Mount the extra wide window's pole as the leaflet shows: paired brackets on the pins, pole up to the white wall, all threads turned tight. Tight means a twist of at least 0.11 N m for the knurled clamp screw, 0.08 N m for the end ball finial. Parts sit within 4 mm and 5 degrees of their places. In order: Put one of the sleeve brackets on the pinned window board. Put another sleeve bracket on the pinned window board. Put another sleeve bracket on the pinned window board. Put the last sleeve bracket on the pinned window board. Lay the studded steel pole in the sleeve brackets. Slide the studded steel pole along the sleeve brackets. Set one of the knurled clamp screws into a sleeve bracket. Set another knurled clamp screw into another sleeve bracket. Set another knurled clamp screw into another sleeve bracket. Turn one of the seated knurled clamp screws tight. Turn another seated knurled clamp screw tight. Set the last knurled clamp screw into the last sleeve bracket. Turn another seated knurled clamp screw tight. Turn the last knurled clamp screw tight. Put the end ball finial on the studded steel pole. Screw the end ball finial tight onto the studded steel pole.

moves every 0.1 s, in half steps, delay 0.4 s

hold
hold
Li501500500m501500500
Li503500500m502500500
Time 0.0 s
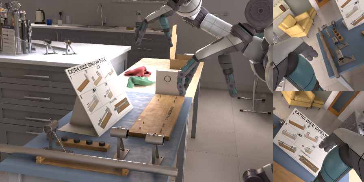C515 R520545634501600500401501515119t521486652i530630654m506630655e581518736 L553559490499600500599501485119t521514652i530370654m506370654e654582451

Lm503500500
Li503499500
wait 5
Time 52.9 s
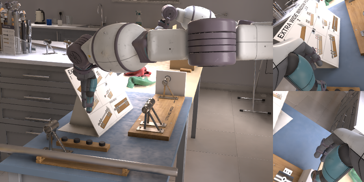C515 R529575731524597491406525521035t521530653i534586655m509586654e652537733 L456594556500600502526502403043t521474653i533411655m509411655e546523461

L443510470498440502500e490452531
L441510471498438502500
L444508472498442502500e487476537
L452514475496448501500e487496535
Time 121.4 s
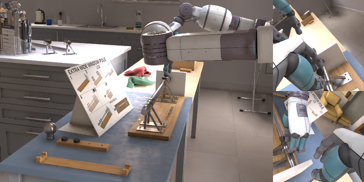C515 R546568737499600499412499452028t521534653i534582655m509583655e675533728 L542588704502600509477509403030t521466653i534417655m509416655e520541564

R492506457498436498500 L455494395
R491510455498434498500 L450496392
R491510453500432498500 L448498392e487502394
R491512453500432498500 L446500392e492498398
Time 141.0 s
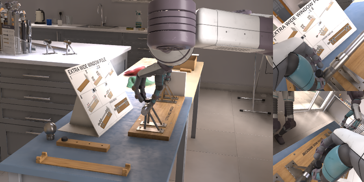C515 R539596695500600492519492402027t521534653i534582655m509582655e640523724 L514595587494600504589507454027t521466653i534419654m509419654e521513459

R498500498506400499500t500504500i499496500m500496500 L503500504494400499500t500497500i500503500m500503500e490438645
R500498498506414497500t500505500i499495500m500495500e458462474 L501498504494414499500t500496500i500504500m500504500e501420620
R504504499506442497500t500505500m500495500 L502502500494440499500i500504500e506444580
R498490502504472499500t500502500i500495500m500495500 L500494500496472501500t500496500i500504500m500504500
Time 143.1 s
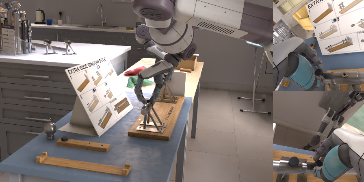C515 R539596695506600496573493432014t521541653i533575654m509575654e618517715 L514595587493600499599507515015t522460653i533425654m509425654e513495493

R504500499498604502500t503513497 L500500498504582497500e535528410
R504500499499600504500 L498500500502574498500e525514442
R502500500499592504500 L498500500502566498500e518496466
R502500500499582504500 L498500500502558498500e511484484
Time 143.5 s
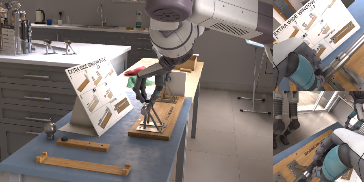C515 R539596695502600494504494400014t521541653i533575654m509575654e639517723 L514595587493600503583507445014t522459653i533425654m508425654e521496466

R502500500498572502500 L498500500502550498500e506482497
R502500498500564502500e551494500 L498500500502540498500e501492504
R502500498500554502500 L498500500502532500500e500508498
R500500498501548504500e531510502 L498500502500530500500t500491498m500504499e496526493
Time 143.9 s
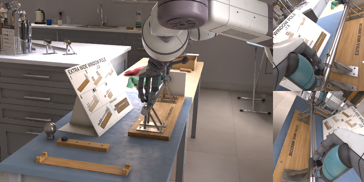C515 R540596695498600495445494417014t521541653i533576654m509575654e661514727 L514595587496600505548507412014t522459653i533424654m508425654e526498454

R500500498500542502500 L498500502500532500500t500492498i500505499m500503499e494552489
R500502498500540500500e516514501 L498500502500536500500t500493498e493562485
R500502498500538500500 L498502498500542500500t500492498
R500502500500540502500 L498502498500550498500
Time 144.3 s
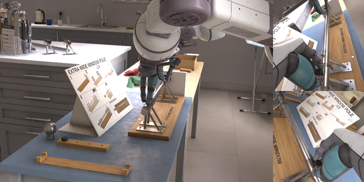C515 R540596695495600497410494457014t522541653i533576654m509575654e671511727 L514595587498600507514508401014t521459653i533424654m508425654e527497454

R500502500500542502500 L498500500500562498500t500490497m500504499
R500502498500546500500 L498500502500574500500t500488496i499505498m500505498
R498502498500554500500 L498502502500588500500i498506498e464534566
R498502498500562500500 L498502502500598500500t500487496i498507498m500506498
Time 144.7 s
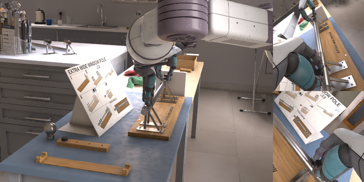C515 R540596694495600498401494485014t522541653i533576654m509575654e674514728 L513595587500600507489507401015t521460653i534425654m508425654e526507452

R498500500500572500500 L499500504498606498500e454516611
R498500498502582500500 L499500504498610498500e457508623
R498500498502592500500e405488492 L499502506496612501500e462498630
R498502498502600500500 L501502504496612503500
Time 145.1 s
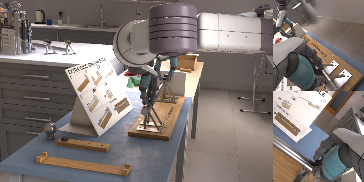C515 R540597694494600500402494518014t522541653i533576654m509575654e673515728 L513595587503600507442507419014t521459653i534425654m508425654e520517459

R498500498502606498500e365490478 L501502504496612503500e478480627
R498502498502610498500e355482467 L501502504496612503500e486470615
R496500499503612495500e360486460 L503500504496612503500e492468604
R496500499503612495500e372494458 L503500504497612505500e498468592
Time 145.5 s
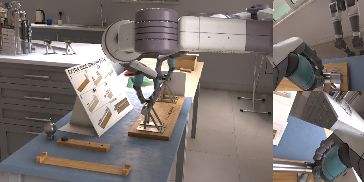C515 R540597694495600503427494568014t522541653i533576654m509575654e661515727 L513595587507600504402508481014t521460653i533425654m508425654e512520482

R496502499501604496500e387472453 L503502504497606505500e503448579
R498500500501590496500e410456455 L502500502497592505500e506448560
R500498500501564496500t504513496e436462464 L502500500497566505500e507450537
R500500500501534496500 L500500498497534505500
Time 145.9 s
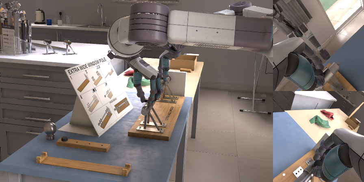C515 R540597694498600505484495599014t521541653i533576654m509575654e635512722 L513595588507600500412506548014t521460653i533426654m508426654e509516503

L500500500498510502500
L500500500
hold
Rt501507498i500497499m499496499 Lt500493498i500504499m500503499
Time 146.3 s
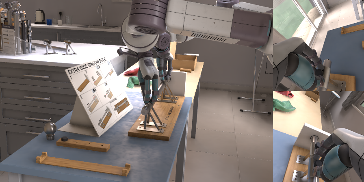C515 R539596694503600505553494584014t522541653i533576654m509575654e618507714 L513595588504600495467506594014t521460653i533426654m508426654e509507515

Rt500501500i500499500m500499500 Lt500499500i500501500m500501500
Rt500499500i500501500m500501500 Lt500501500i500499500m500499500
hold
R500500500500488500500t500499500i500501500m500502500 L500500500500488502500t499501500i499499500m500499500
R502500500498460500500i500502500m500502500e523486512 L498500500500460502500i500499500m500498500e500502488
R502500500498432500500t500496500i500504500m500505500 L498500498498430502500t500504500i500496500m500496500
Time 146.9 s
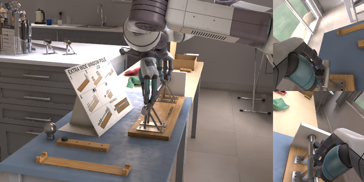C515 R539596694505600506557493582016t522540653i534576654m509575655e616506713 L514595588503600494471506596015t522461653i534425655m508425654e510506516

R504498499500408500500e573478529 L497500496498408502500i500496500m500496500e497516456
R506502501500394500500t500497499i500501500e594482534 L497502496500394500500t500503500i499496500e497522435
R504498499500390502500t500498500 L497500496502388500500t500501500i500498500m500497500e501516414
R504500499498390502500t499499500i499500500 L497500494502388500500e507510399
